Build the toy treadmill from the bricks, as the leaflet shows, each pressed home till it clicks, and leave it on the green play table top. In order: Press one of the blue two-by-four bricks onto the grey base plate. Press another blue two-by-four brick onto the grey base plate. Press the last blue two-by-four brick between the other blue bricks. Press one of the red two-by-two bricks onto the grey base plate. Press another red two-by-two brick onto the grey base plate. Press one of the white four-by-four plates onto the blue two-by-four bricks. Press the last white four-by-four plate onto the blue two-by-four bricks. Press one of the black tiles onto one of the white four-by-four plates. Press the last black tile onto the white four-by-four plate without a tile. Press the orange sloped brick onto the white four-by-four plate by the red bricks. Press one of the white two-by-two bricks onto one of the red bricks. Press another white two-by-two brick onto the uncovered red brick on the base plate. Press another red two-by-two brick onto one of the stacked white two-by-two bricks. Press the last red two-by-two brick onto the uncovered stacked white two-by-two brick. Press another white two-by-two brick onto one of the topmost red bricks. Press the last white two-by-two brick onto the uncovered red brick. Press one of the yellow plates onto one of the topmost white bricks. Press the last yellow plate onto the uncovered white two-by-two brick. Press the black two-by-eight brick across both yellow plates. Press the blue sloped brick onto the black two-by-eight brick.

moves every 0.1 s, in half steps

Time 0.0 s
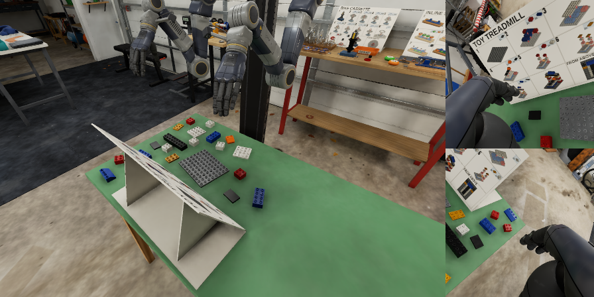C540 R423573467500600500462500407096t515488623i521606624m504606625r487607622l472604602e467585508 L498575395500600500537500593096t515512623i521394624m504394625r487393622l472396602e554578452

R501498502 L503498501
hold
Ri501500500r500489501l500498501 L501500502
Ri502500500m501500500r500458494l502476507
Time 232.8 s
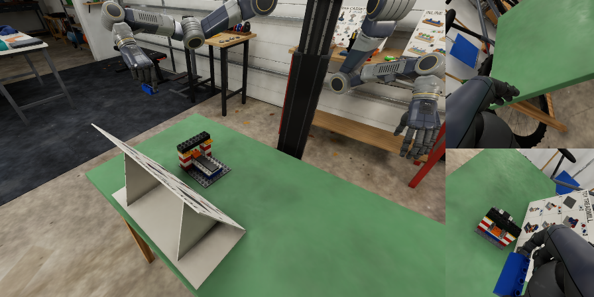C540 R430577432500600500570500428039t515510624i515583626m506545563r490543556l478542551e466547493 L639608381500600500538500593096t515512623i521394624m504394625r487393622l472396602e628591468

Rt502527496i502474496
R510502497500506500500i502473495
R528514483500518500500
R542528469500532500500
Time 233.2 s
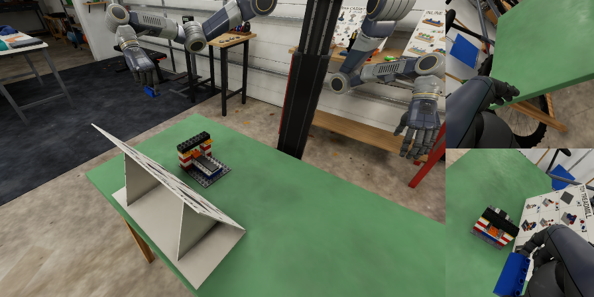C540 R433579429500600500563500422038t515510624i515583625m506545563r490543556l478542551e467550494 L639608381500600500538500593096t515512623i521394624m504394625r487393622l472396602e628591468

R555536460500548500500
R559536456501560502500
R557534460498564501500
R554530462498564501500i503475496
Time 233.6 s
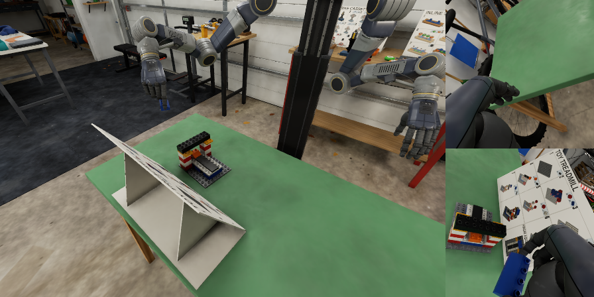C540 R445588420499600500523501403038t515510624i515583625m506545563r490543556l478542551e478567498 L639608381500600500538500593096t515512623i521394624m504394625r487393622l472396602e628591468

R550530463500564500500e550554509
R550530463500564500500
R550530463500564500500i501474495
R552530462500564500500
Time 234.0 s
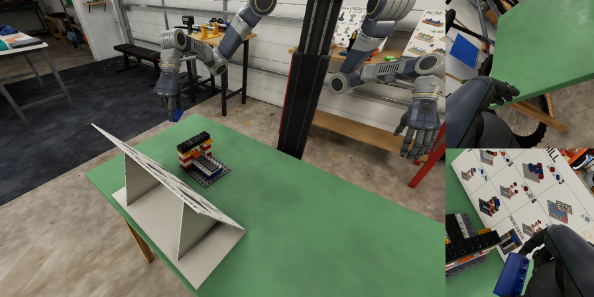C540 R454594413500600501481501402038t515510624i516583625m506545563r490543556l478542551e489578498 L639608381500600500538500593096t515512623i521394624m504394625r487393622l472396602e628591468

R552532462498564501500
R552534462498560501500
R550534463500554500500
R544534468500544500500t502526496i503475496
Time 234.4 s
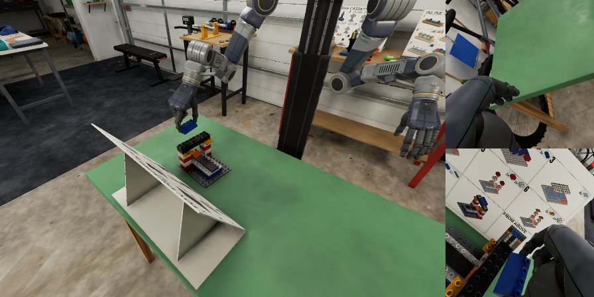C540 R465601404500600501440501420038t515510624i514583625m506545563r490543556l478542551e499585493 L639608381500600500538500593096t515512623i521394624m504394625r487393622l472396602e628591468

R534532476501532502500
R523524484501520502500
hold
R503502500500502500500
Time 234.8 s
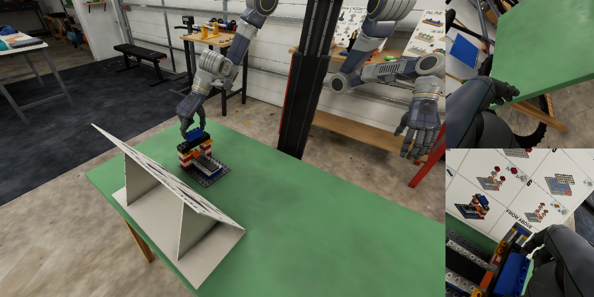C540 R470606400500600501428500431039t515510624i515583625m506545563r490543556l478542551e502586489 L639608381500600500538500593096t515512623i521394624m504394625r487393622l472396602e628591468

hold
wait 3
R498498501
hold
hold
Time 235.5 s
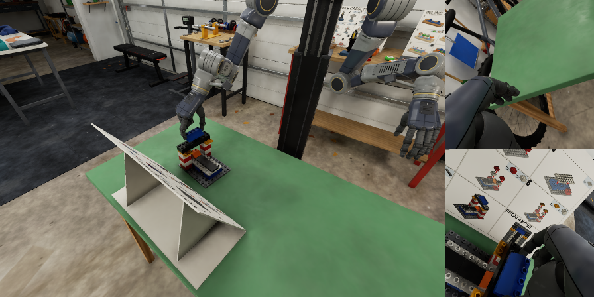C540 R470606400500600501428501431039t515510624i515583625m506545563r490543556l478542551e502586489 L639608381500600500538500593096t515512623i521394624m504394625r487393622l472396602e628591468

R500506500e494498502
R498512497
R499512498
R500508500
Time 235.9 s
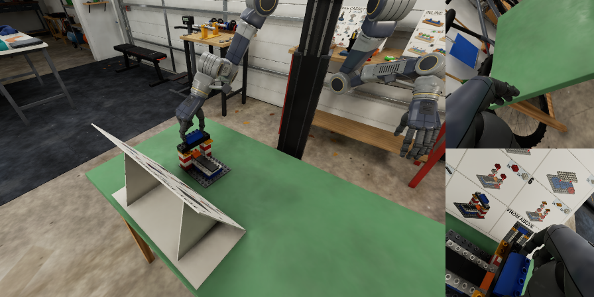C540 R470609400500600501428501431039t515510624i515583625m506545563r490543556l478542551e501586490 L639608381500600500538500593096t515512623i521394624m504394625r487393622l472396602e628592468

hold
hold
R501504502t501530495i503472495
R502508503t502536492i504465492
R502514503502500499500t502538491i504464491
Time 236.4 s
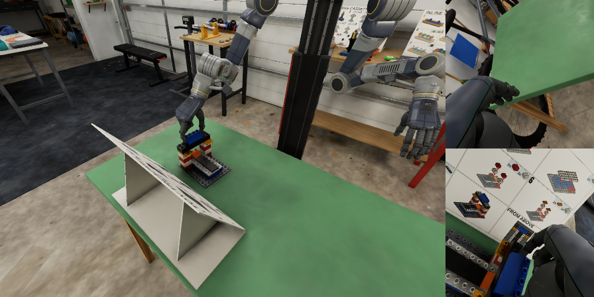C540 R470609400499600501428500431038t515511624i515583625m506545563r490543556l478542551e502586490 L639608381500600500538500593096t515512623i521394624m504394625r487393622l472396602e628591468

R502518503
R504522505
R504528505503500498500
R504534505
